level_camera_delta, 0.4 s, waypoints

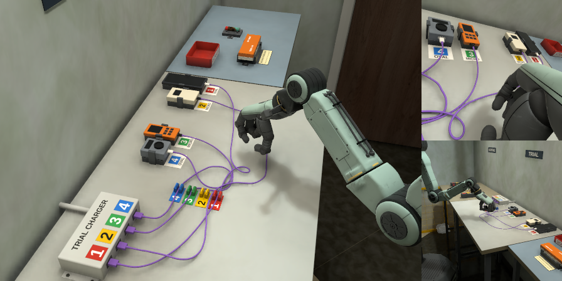R 116 715 875, -7 99 -11, -55 6 83, 16, tips 22 31 129, 23 80 130, 8 52 90, -14 48 80. Base. Camera 1620, 0 62 78, 100 -1 0

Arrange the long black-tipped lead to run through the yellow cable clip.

R481508438513551505496t500501500i500496500m499500500r500501500 B500500500
